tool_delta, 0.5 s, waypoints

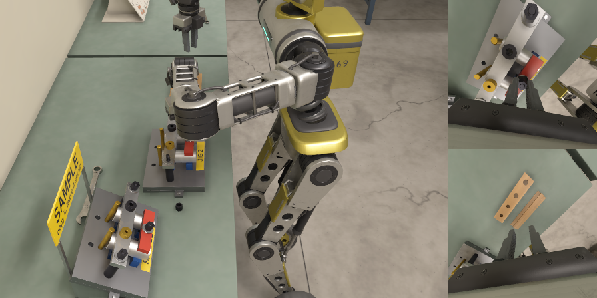R -112 752 1426, 0 100 0, 60 0 80, 28. L -98 817 1030, 0 100 0, 93 0 36, 16. Base. Camera 924, 0 65 76, 100 0 0

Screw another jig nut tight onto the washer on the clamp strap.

R500500500 L499500500500500501515 B500500500
